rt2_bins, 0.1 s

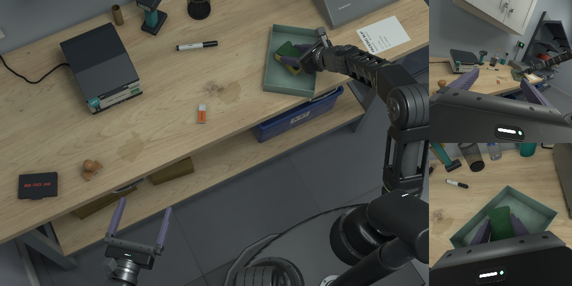R 649 -274 49, 67 19 -72, 27 -96 -1, 50. L 367 350 227, 74 -67 -7, -66 -74 9, 110. Camera -39 369 1577, 33 -17 -93, -48 -88 0

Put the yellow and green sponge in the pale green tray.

0 128 128 124 128 128 128 141 128 128 128 128 128 128 0
